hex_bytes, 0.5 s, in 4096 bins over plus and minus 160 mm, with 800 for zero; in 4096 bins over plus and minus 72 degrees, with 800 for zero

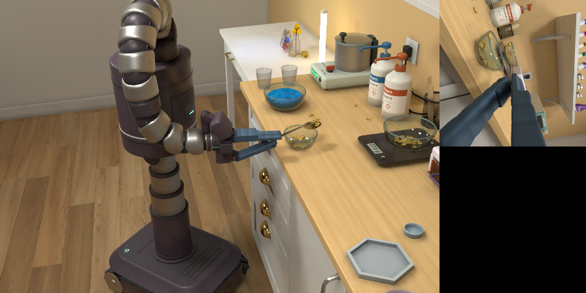R 129 760 1362, 100 2 5, 2 -99 -10, 3. Camera 831, -3 50 87, 100 5 0

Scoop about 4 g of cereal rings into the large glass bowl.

78A928B558267997C2FFF
